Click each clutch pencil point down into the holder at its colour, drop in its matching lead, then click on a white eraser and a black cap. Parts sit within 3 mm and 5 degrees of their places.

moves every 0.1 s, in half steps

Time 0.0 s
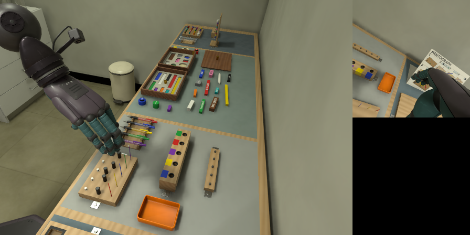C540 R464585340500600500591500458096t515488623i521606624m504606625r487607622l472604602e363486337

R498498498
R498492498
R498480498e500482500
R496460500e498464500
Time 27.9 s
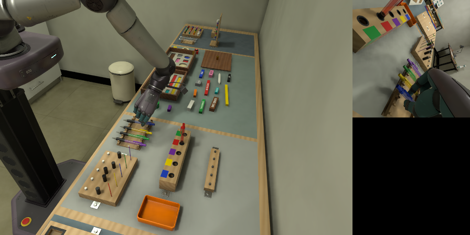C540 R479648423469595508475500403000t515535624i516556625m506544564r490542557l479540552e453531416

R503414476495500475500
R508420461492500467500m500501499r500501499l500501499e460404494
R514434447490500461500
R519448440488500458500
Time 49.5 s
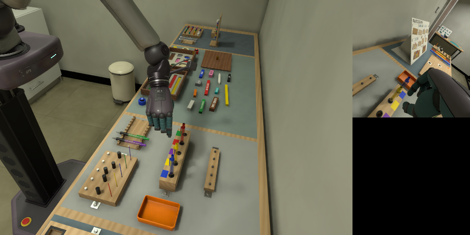C540 R502617378514598488496488401006t516530625i516559625m506544574r490540566l478539560e438501419

R444506534522536519500e494494481
R436516547520532522500
R431530561517526526500
R429544575513516530500
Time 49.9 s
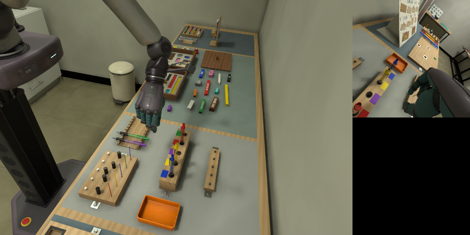C540 R491619386500600498477499403008t516530625i515563625m506544574r490540566l478539560e438500417

R431554581511506531500
R432560585511502531500
R435564581509500531500
R449576565509500529500
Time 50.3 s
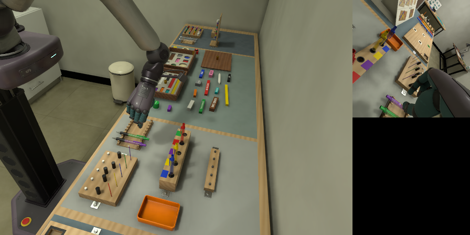C540 R479629401481598505474500403008t516530625i515563625m506544574r490540566l478539560e442506419

R467586545507500527500e545578513
R483580524506500521500
R493564509504500515500
R496536502
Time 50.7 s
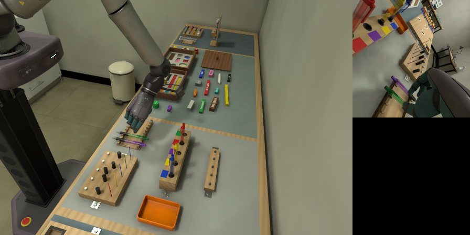C540 R474643407468594508474499403008t516530625i515563625m506544574r490540566l478539560e449519420

hold
R498502498
hold
hold
hold
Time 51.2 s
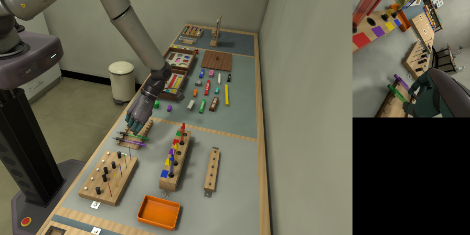C540 R474645407467594509474500403008t516530625i515563625m506544574r490540566l478539560e450521420

R498514498
R498528496
R497538494
R497536494
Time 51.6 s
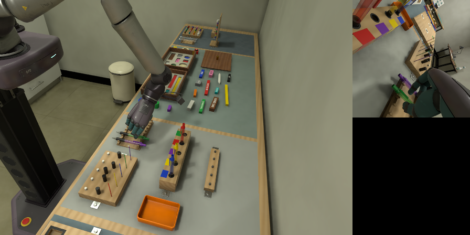C540 R474649407467594509474500403008t516530625i515563625m506544574r490540566l478539560e451524420

R496524496
hold
R498502500
Rt499506500i500496501
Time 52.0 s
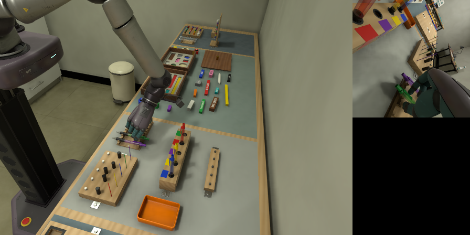C540 R474652407467594509474500403008t516530625i515563625m506544574r490540566l478539560e452526420

hold
Rt500506500i501495500
Rt500504500i501492500
Rt500503499i500496499
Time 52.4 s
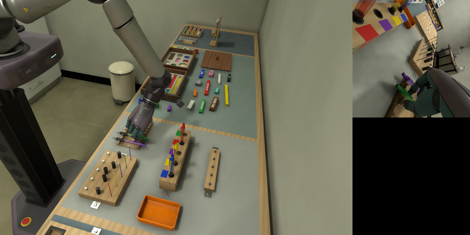C540 R474653407467594509474500403001t515535625i516559627m506544574r490540566l478539560e452527420

Rt501507498i501492497m500500499r500500499l501500499
Rt501512496i502489495m500500497r500500497l501500497
Rt502514495i502488494
Rm500500497r500500497l501500497
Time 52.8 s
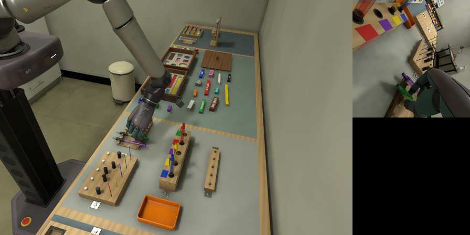C540 R474653407467594509474500403000t515536624i516557625m506544572r490540563l479539557e452527420

Rm500500497r500500497l501500497
Rt501510497i502491497m500500497
Rt500506498i501495498m500500497r500500497l500500498
Rt500505499i501496499m500500497r500501498l500501498
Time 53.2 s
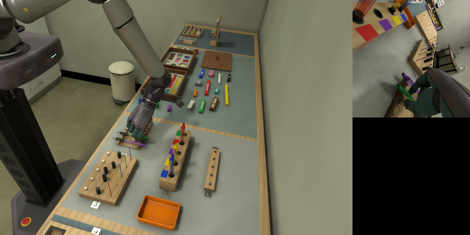C540 R474653407467594509474500403000t515536624i516557625m506544568r490540560l479539554e452527420

Rm500500497l500501499
R498494498m500500499r500502500l500501500
R496478500500500496500t500506498
R498454500499500492500
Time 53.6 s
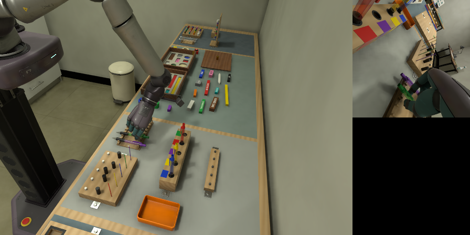C540 R474651407468594509474500403000t515536625i516557626m506544566r490542559l479540554e452525419

R502430500496500483500e472430515
R510416501493500475500
R520420500490500467500
R528432499490500461500
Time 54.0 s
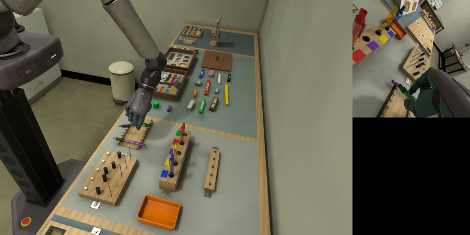C540 R477637407483598504474500403000t515536624i516557626m506544566r490542559l479540554e446512423

R532446498488500458500
R534454500489500456500
R536456498489500457500
R536458498489500457500
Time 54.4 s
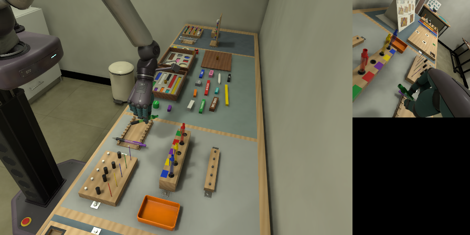C540 R485629406509600498475500403000t515536624i516557626m506544566r490542559l479540554e440503428

R534458498489500457500
R534460498489500457500
R534462500489500457500e482486558
R534468500489500457500
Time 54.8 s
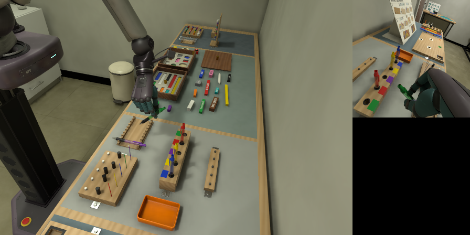C540 R493622406535593491475500403000t515536624i516557626m506544566r490542559l479540554e436498436

R534476502487500456500
R532484502487500456500
R530490501489500457500t502505498
R530496501489500457500
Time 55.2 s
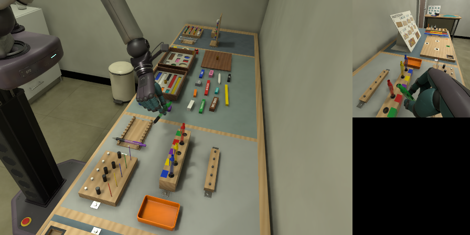C540 R500619406558580484475499403000t515536624i516557626m506544566r490542559l479540554e435500448

R530500501489500455500
R530504503489500455500
R532506504489500455500
R534506502489500457500
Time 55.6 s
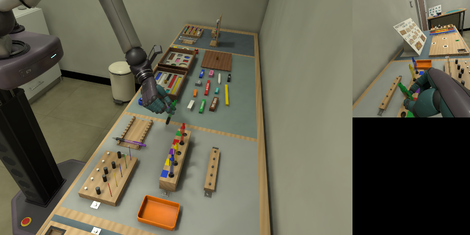C540 R506619407577560480475499403000t516536624i516557626m506544566r490542559l479540554e438510459

R539510496489500457500e521578549
R545512495490500461500e522582539
R545514491492500467500
R541512490495500475500t500505499
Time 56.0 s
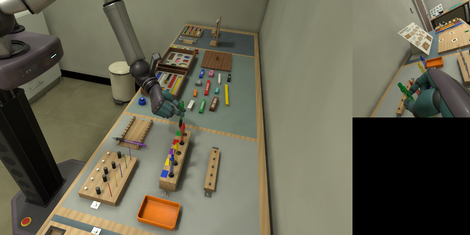C540 R515621406588540477475499403000t516536624i516557626m506544566r490542559l479540554e441523466

R525508491
hold
R500500498500500498500
hold
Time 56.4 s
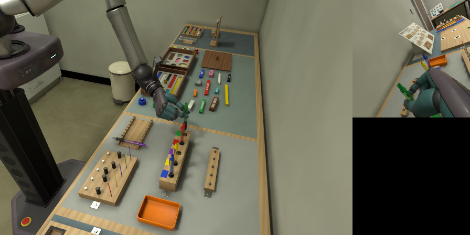C540 R518622405590536476475500403000t516536624i516557626m506544566r490542559l479540554e443528466

hold
R498516498
R498534496502500502500
R500548496503500510500
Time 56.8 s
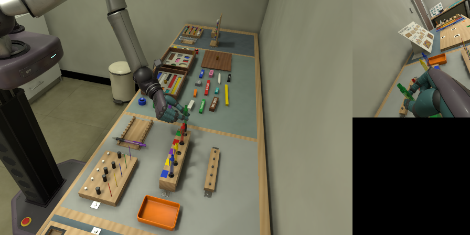C540 R518625405590537476475500403000t516536624i516557626m506544566r490542559l479540554e444530466

R502548496504500519500
R502542498506500521500
R502532498506500519500
R502518500505500513500
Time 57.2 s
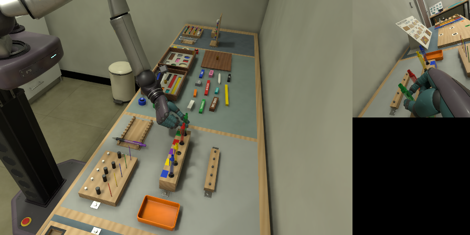C540 R519633405585548478475500403000t516536624i516557626m506544566r490542559l479540554e446532463

hold
hold
hold
Rt500504499i500496499
Rt500501500i500499500
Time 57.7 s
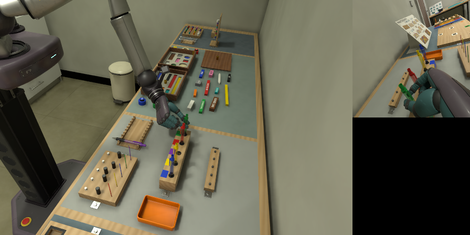C540 R519634405584550478474500403000t515536624i516557626m506544566r490542559l479540554e447532461

Rt500499500i500501500
Rt500497500i500503500
Rt501495500i500505500
hold
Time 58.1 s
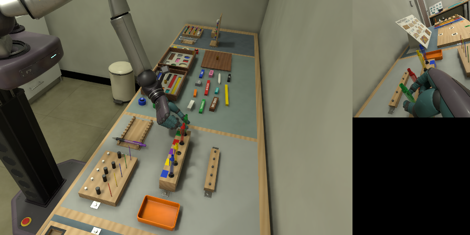C540 R519634405584550478474500403006t516532624i516561626m506544567r490542559l479540554e447532461

Rt500498500i499503500m500500502r500500502l500500502
Rr500498503l500499504
R496498498500500502500t499500500m500500502r500498504l500499504
R496490498503500508500m500500502
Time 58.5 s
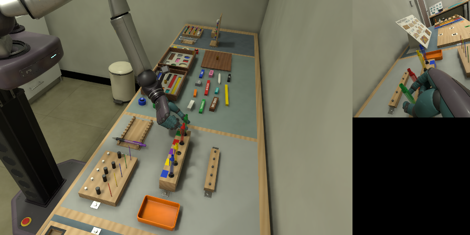C540 R519634405584550478474500403008t515531624i515563626m506544569r490540563l478539558e447532461

R496480498504500517500m500500502r500500502l500500502
R498468498507500527500m500500502r500500502
R498460498508500535500m500500502
R500454498510498541500m500500502r500500502
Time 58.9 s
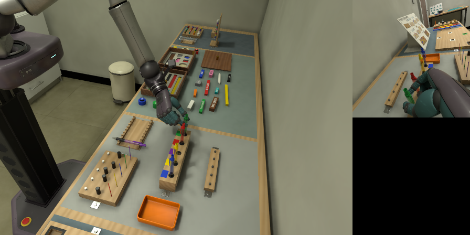C540 R518629405574564480474499403008t515531625i515563626m506544571r490540565l478539559e446523456

R500456498507494543500m500500502
R500462500501490544500m500500502
R500468500497484544500m500500502
R500472502493482544500
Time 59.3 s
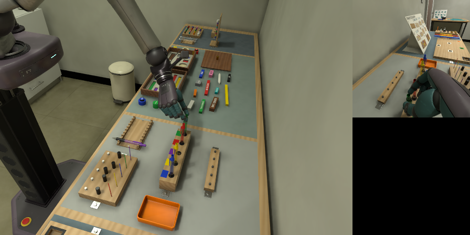C540 R518623405555582485481494402008t515531624i515563626m507544574r490540566l478539559e444511445

R500474500491480541500
R502478502490478539500
R502478502490476539500e498490482
R502480502490476537500e498492484
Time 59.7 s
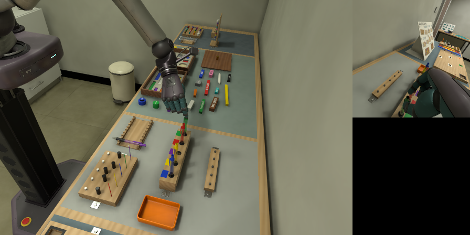C540 R518620406536592485497485401008t515531624i515563626m507544574r490540566l478539559e443508439

R500482502490478535500
R500486500491482529500
R500488500494488521500
R498492500497494512500
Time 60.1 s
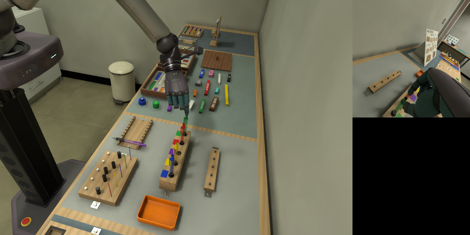C540 R518618406522596483509481402008t515531624i515563626m507544574r490540566l478539559e443507437

hold
hold
hold
R499506510
R502516520
